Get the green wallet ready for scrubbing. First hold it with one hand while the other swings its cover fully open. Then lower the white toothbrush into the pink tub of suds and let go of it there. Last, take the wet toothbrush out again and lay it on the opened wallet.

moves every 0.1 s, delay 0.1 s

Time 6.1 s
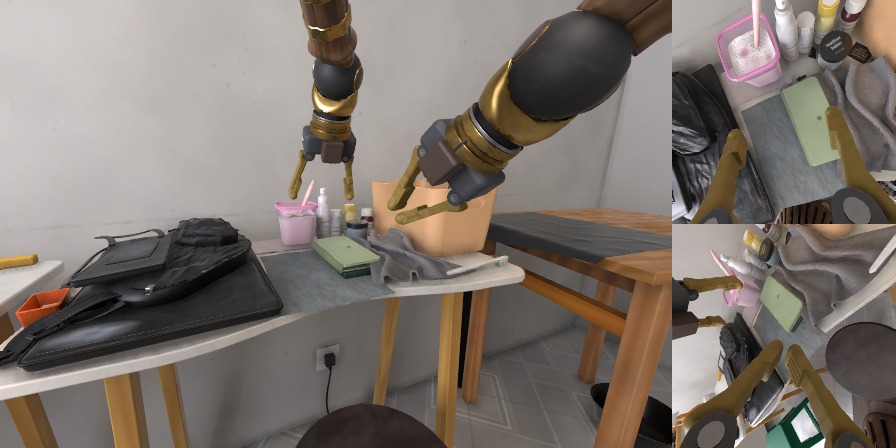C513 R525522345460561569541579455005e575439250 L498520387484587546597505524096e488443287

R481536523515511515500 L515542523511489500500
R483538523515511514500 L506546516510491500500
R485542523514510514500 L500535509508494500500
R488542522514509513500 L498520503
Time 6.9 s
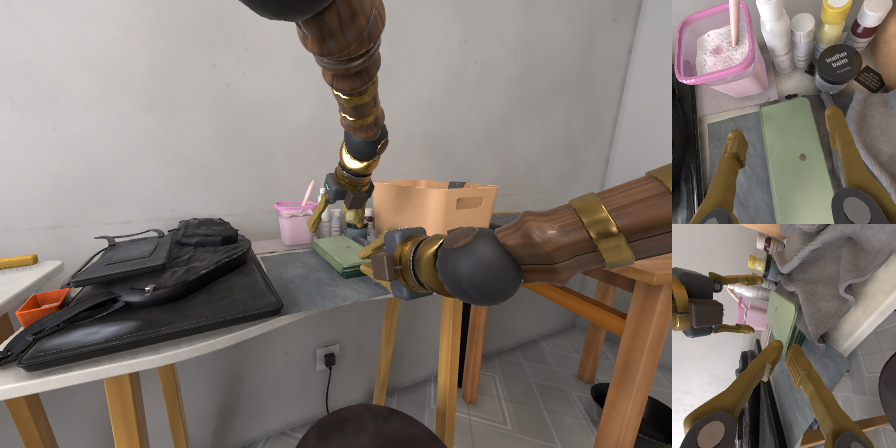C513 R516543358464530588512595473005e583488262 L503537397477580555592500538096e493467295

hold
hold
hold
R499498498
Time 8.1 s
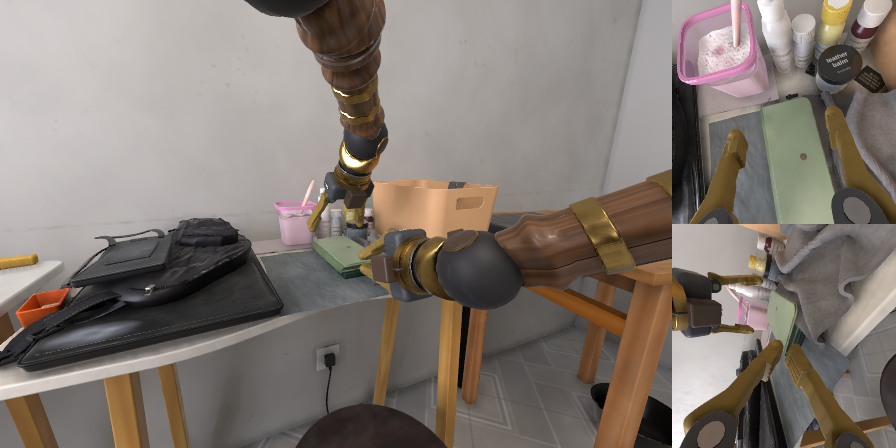C513 R516543358464529588511596473005e583489262 L503537396477580555592500538096e494466294

R494512511503501501500 L498519501500501500500
R493513512503501501500 L498520500
R494509512502501501500 L498519498
R493505512 L498517497
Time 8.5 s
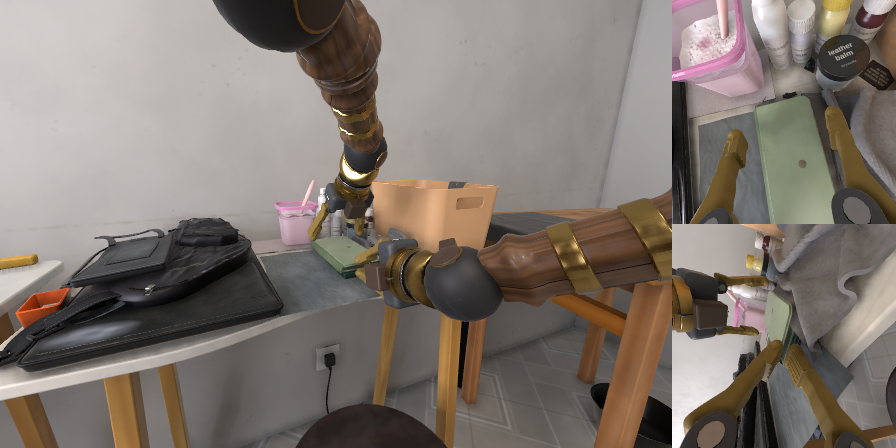C513 R515547362464526590510596476005e580495263 L503543398477580555593501538096e493471296

R495502509 L498512496
hold
hold
L498499495500501499460
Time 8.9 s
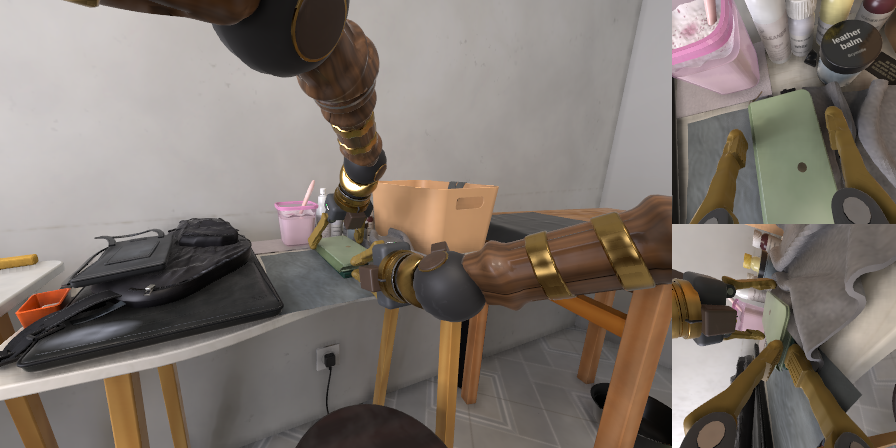C513 R513549365465526590509597476005e576498263 L503547398477580555593501537096e492475297

L498499495500501499460
L498498495500501499460
L498498495500500500460
L498498495500500500490
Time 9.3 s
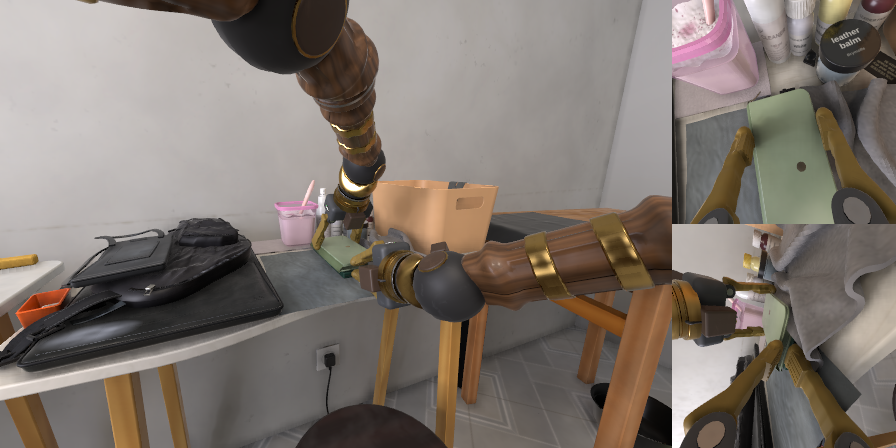C513 R513549365465526590509597476005e576498263 L503547398478580556593500537077e492474297

L498498496500500500490
L498498495500500500490
hold
hold
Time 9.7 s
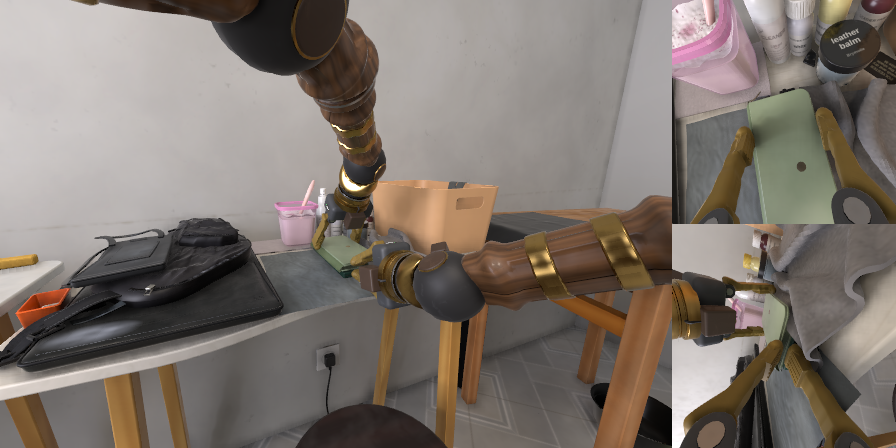C513 R513549365465526590509597476005e576498263 L503547398478580555593500537077e492474297

hold
hold
hold
Re496514499
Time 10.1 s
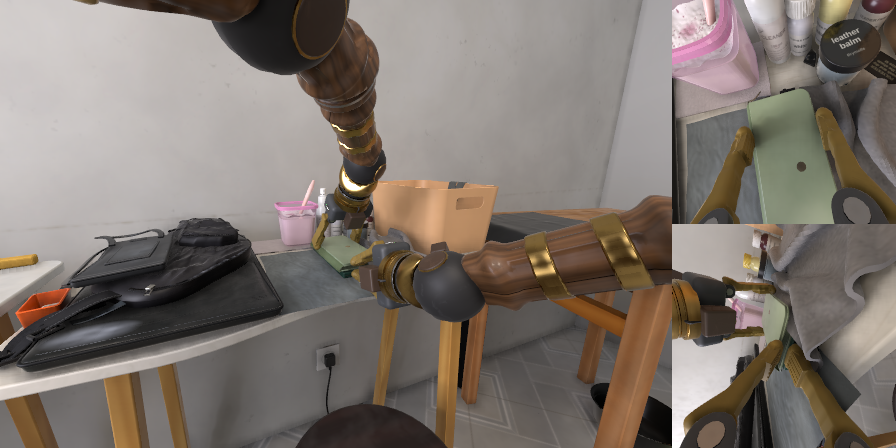C513 R513549365465526590509597476005e576498263 L503547398477580555593501537077e492474297

Re499524496
Re501534492
Re501540489
Re498541489
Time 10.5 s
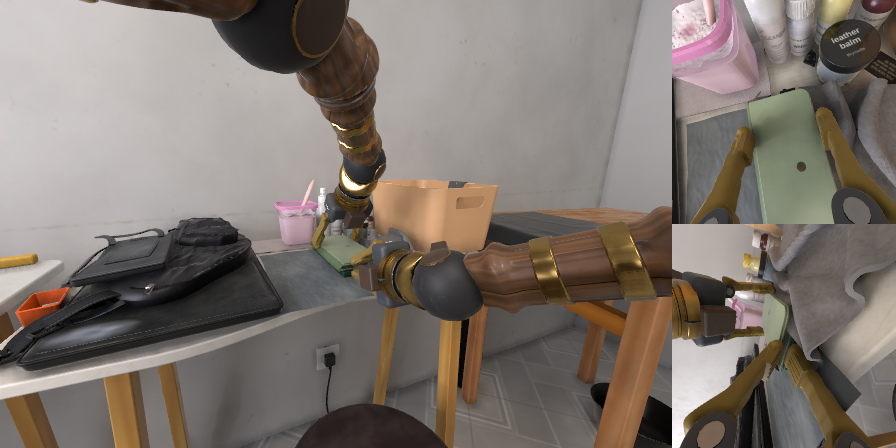C513 R513549365465526590510597476005e577501262 L503547398478580555593501537077e492474297

Re496539488 L498499495
Re492538489
Re489536489
Re487533489
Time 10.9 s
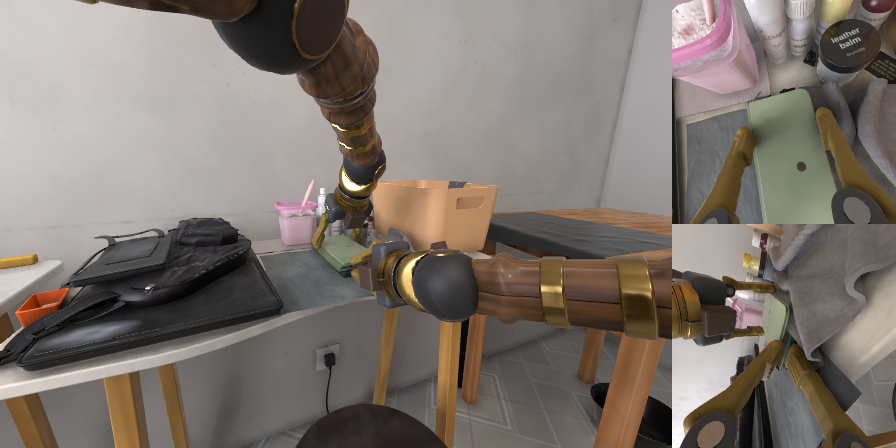C513 R513549365465526590509596476005e579513258 L503547398478580555593501537077e492474297

Re485531490
R499499499e484525492 L498497496501500497500
Re486516496 L497495497504500490500
L496491497507500483500
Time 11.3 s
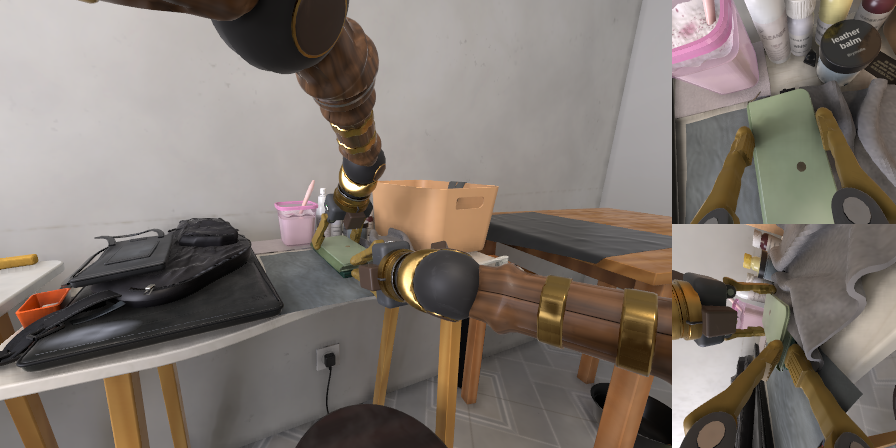C513 R513549365464526590509597476005e577523254 L503547398479580556593499537077e492474297

L495490496509500478500
R499499499 L494489496510500476500
L494490496510500476500
R498499499497500498500 L493491496509500476500
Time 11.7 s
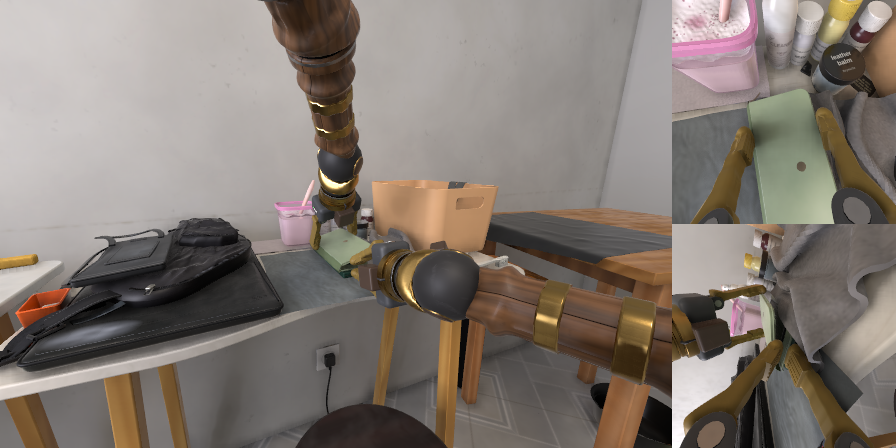C513 R513548366464526590509597476005e576526253 L502544398497577564590474536077e490463296

R498500499490500496500 L493491495509500477500
R498501499484500493500 L492492495509500476500
R499502498479500492500 L492493495509500476500
R500503497477500491500 L492493495509501476500
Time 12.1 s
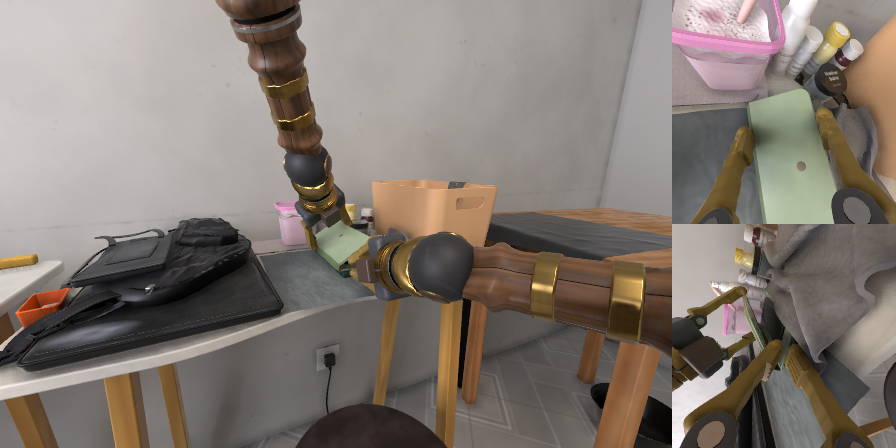C513 R512549366465537586513593466005e577519256 L500542397516568571579448532077e478452300

R501503497477500490500 L492494495509501476500
R502501497477500490500e471450520 L491494495509501476500
R501500497477500490500 L491495495509501476500
R500499497477500491500 L490496494509501476500e443535520
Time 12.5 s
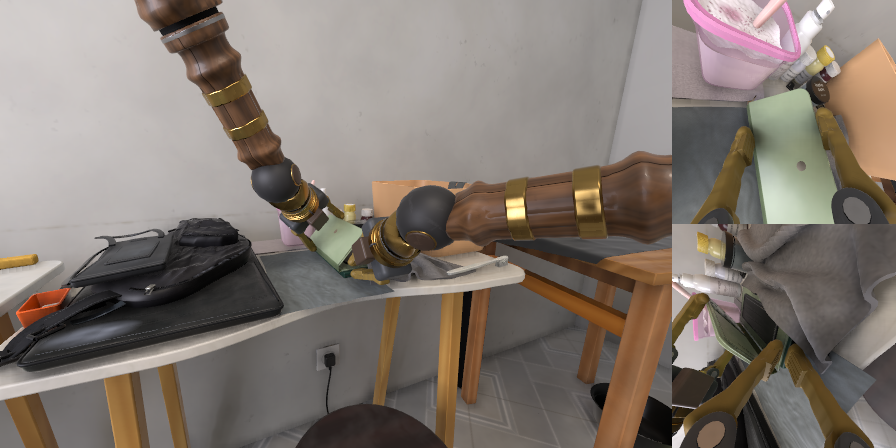C513 R513550366471560574522580444005e574499264 L498539396532554578563426525077e457450307

R499499496478500491500 L490497494510501476500e449540516
R498500494480500493500 L490497494510501476500e455545514
R497501493487499495500 L490498494510501476500
R497502493493499498500 L489499494509501476500
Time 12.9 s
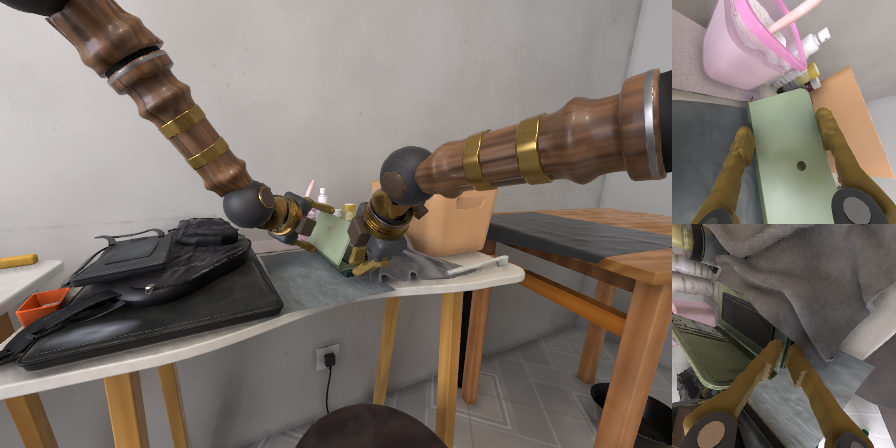C513 R513550367478579558529562427005e563491267 L495538395544535583540410516077e438458311

R498503494 L489500494509501476500
L490500494508501479511
L493500495505501486500
hold
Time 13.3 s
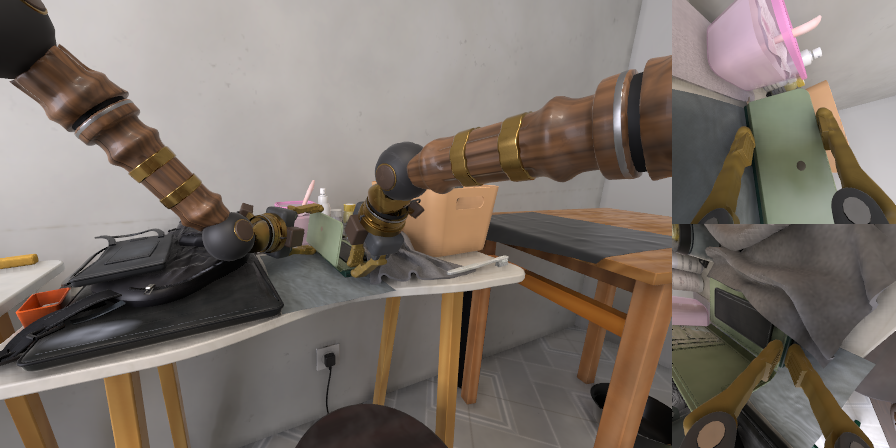C513 R513550367478581555530559425005e558492268 L492538394551514585516402507082e425471313

hold
hold
hold
L500498499498500507500
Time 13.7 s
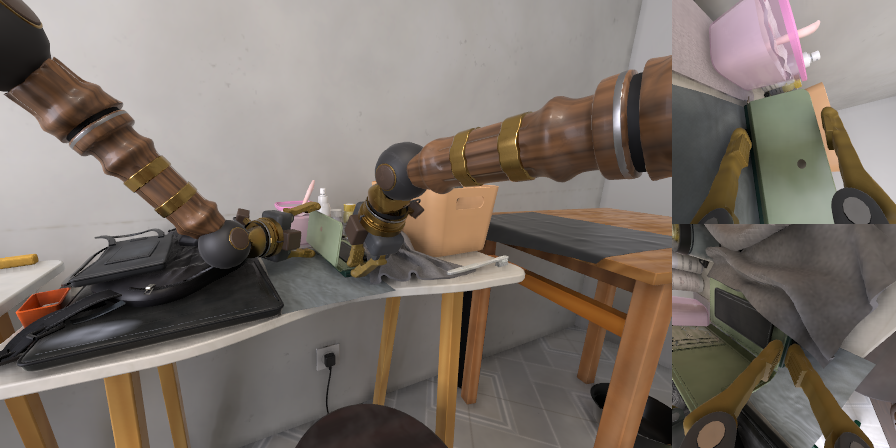C513 R513550367478581555530559425005e558492268 L491538393552511585513401505088e423473313

L500496498495500515500
L502494498492500520500
L503495497491500523500
L502498495491500523500
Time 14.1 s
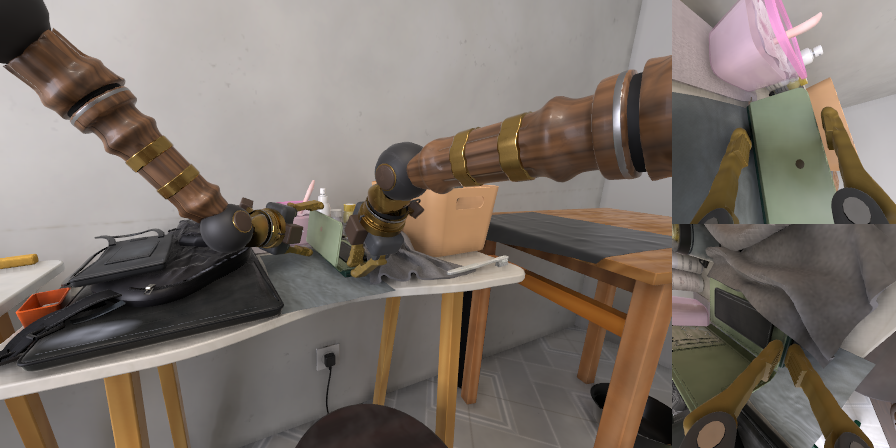C513 R513550367478581555530559425005e558492268 L492537393549524584527404511088e425467312

L501500493491500523500
L498501490490500523500
L493501486491499522500
L485500476493499518500
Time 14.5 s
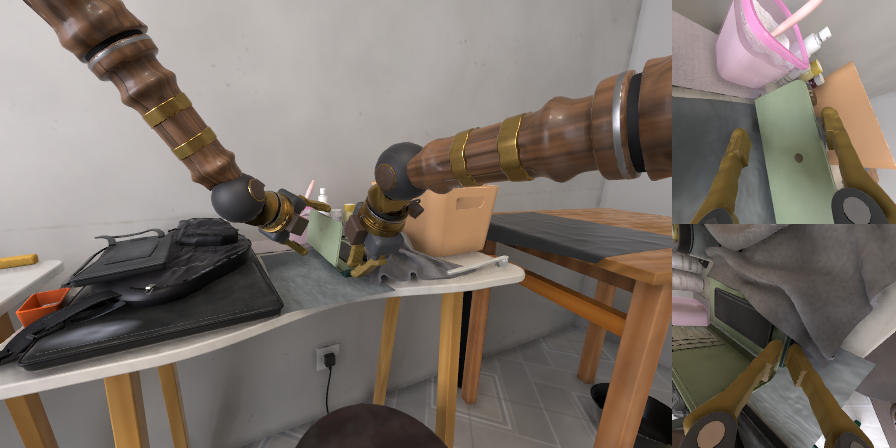C513 R513550367478581555530559425005e558492268 L492538391541544580551416520088e435455310

L476499467495499513500
R500500494 L472498461497500509500
L473498460497500506500
L481499470498500504500
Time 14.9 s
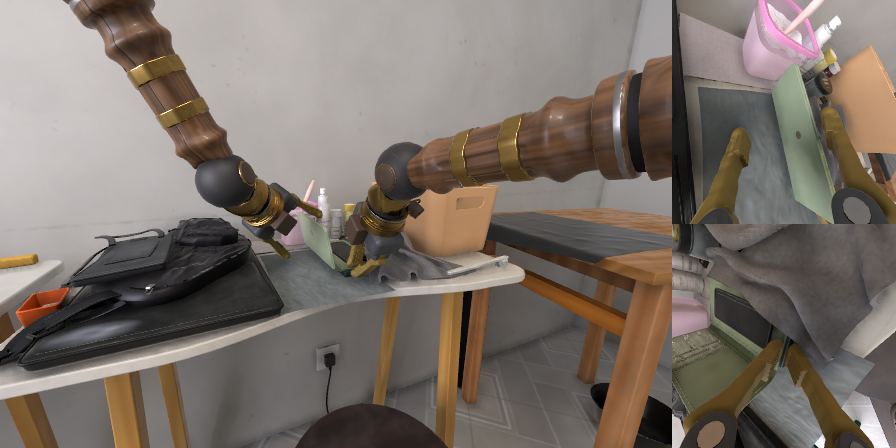C513 R513550367478581555530559425006e558492268 L485538381533554578563426524088e440444305

L489499483
hold
hold
hold
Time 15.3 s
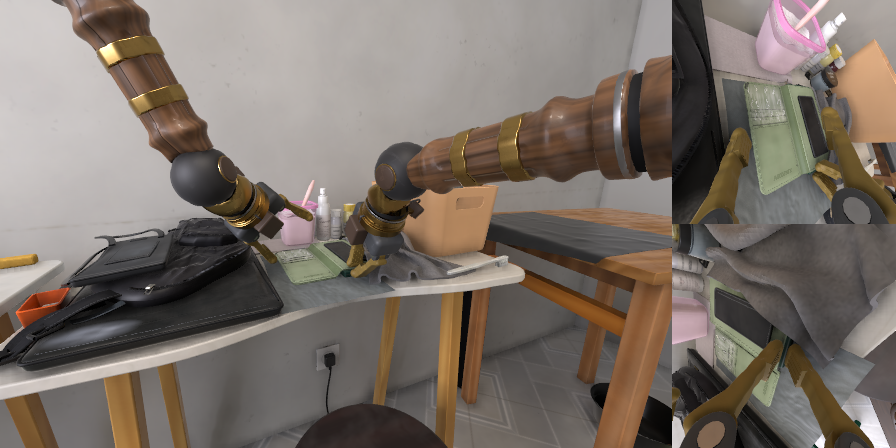C513 R513550367478581555530559425006e558492268 L482537376532556577564428525088e438440302

hold
R505491487 L504488501502506504460
R510483478 L508477504503513507460
R518477468 L511467506504518510460
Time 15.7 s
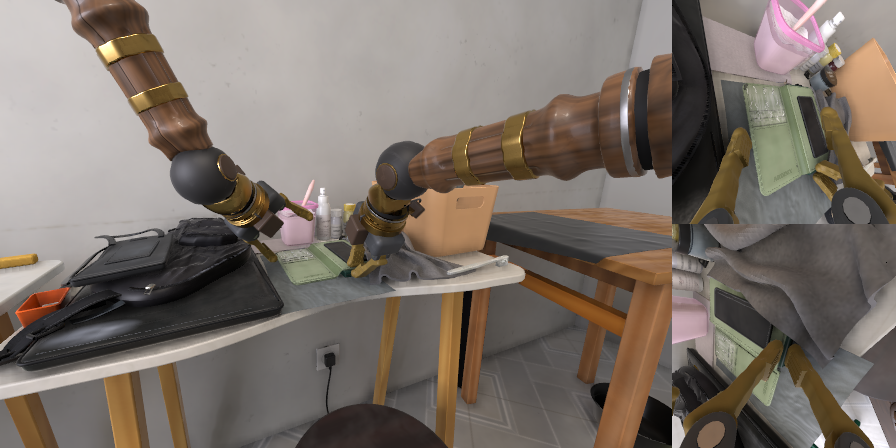C513 R513550365478581554530559425005e559491268 L482536376533556576566429523081e438440302

R524476461 L512465507504520511468
R529478455 L514467506505521512500
R533479451 L518470504505521512482
R536481448 L524476499505521512500
